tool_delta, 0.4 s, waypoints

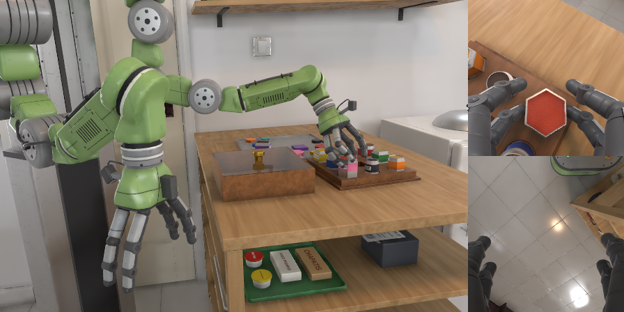R -138 299 520, 0 100 0, 49 0 87, 126, tips 18 -74 147, 18 74 147, -18 74 147, -18 -74 147. L 316 298 999, 39 81 -43, -74 0 -68, 45, tips 18 31 146, 18 -31 147, -18 -31 146, -18 31 146. Base. Camera 1226, -1 27 96, 100 4 0

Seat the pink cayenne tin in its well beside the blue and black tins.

R500500500 L496500506500500500518t500510500i500491500m500495500r500505500 B500500500
